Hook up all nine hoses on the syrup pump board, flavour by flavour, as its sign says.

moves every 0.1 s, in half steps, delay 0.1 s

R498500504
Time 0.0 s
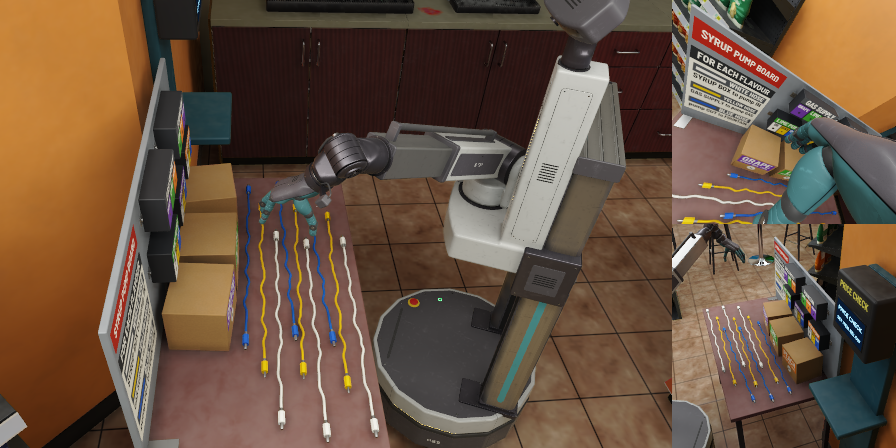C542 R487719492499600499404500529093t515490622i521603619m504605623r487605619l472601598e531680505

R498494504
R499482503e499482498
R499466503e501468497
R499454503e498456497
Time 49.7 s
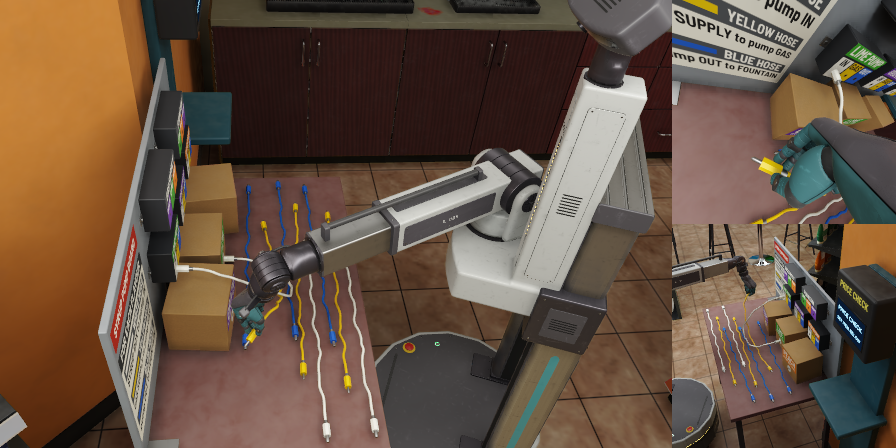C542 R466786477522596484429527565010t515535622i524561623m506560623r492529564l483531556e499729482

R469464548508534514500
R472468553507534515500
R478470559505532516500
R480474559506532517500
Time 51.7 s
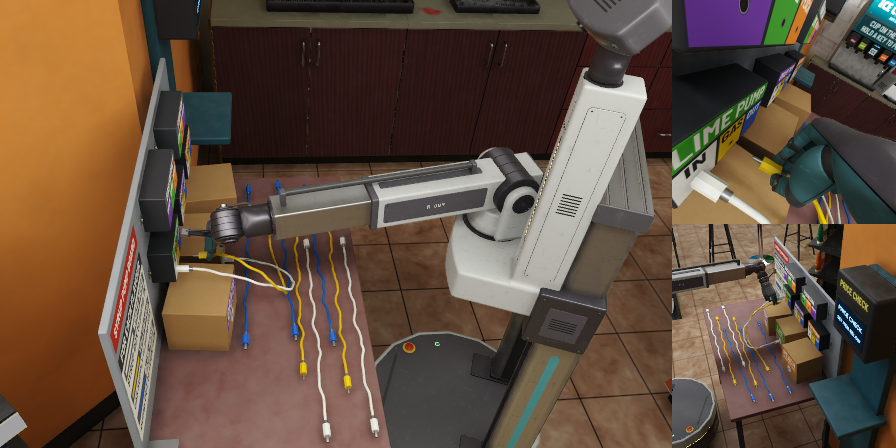C542 R435779529477597498491500600010t515535622i524561622m506559624r492529564l483531556e476730509

R467494497499502503500
R466494498499502503500
R471496499
R478498499
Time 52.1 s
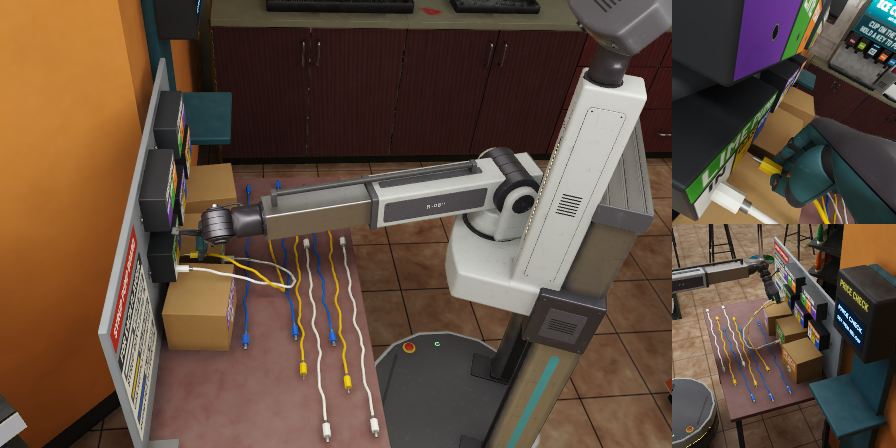C542 R428778528475597498493500600010t515535622i524561622m506559624r492529564l483531556e469730508

R483498499
R486498500
hold
Rt502517494i499492498m499491496
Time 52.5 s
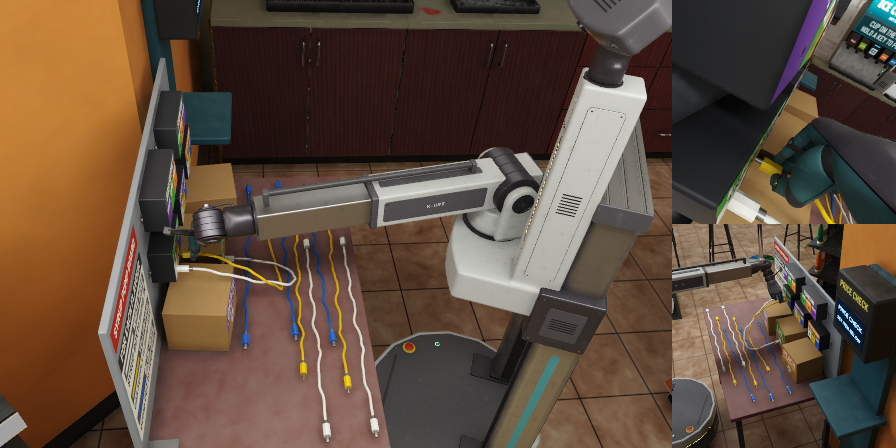C542 R424778527475597498493500600010t515535622i524561622m506559624r492529564l483531556e467730507

R497500502t502518493i499491498m499490496
Rt503520492i499490497m499489495
Rt503524490i498489497m500487494l501500501
R496500500499500503500t505534482i497483494m500482490l501500502
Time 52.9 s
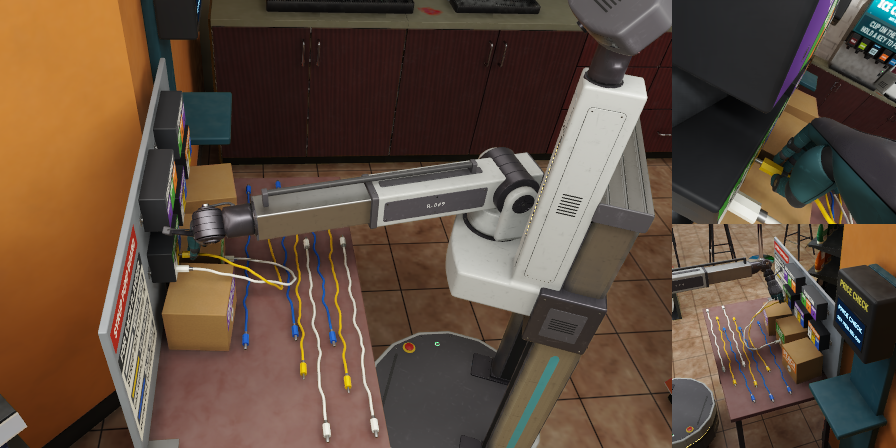C542 R424778528475597498493500600010t514535622i524560622m505559624r492529564l483531556e467730507

R493500500499500506500t506535481i497482494m499481490l501500501
R487502498499500506500t506535480
R483504499l500500501
R481504496t505533482
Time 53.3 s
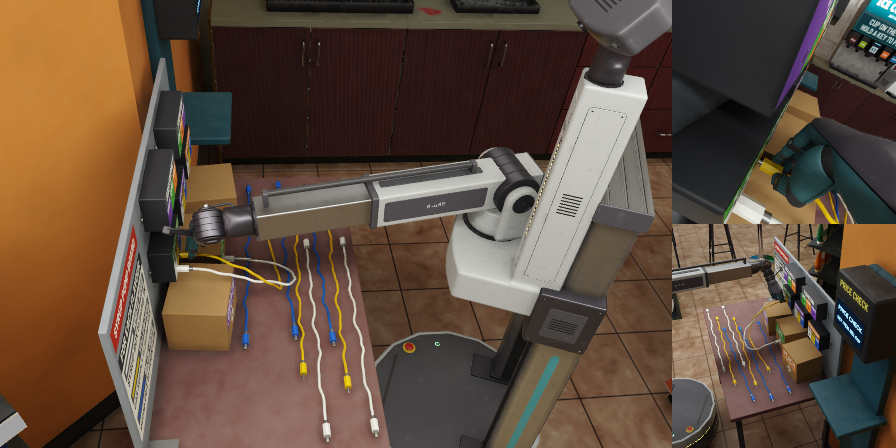C542 R423778528472596498494500600007t514536622i526559622m508558623r492529564l483531556e466730507

R477502493499498503500t504529486i496486495m497483492
R477504493t503524490i496489496m497486494r499501500l501500502
R480504494t503518494i497492498m499488496r499500501l501500504
R482506494t504512497i498495499m501491497r499500503l500500505
